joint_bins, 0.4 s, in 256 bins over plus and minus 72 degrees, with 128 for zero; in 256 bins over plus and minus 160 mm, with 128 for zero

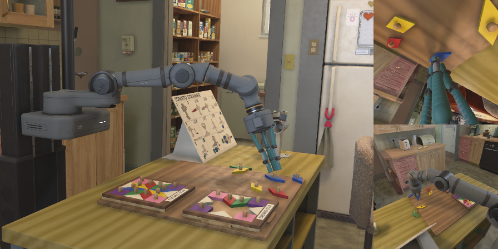R joints -31 11 74 34 -36 62 120, 802 225 877, 41 -13 -90, -86 26 -43, 21. Torso joints 759. Base. Camera 1115 -1156 1256, -42 89 -17, 90 43 3

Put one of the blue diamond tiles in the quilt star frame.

127 129 130 129 129 124 130 42 128 128 128 128
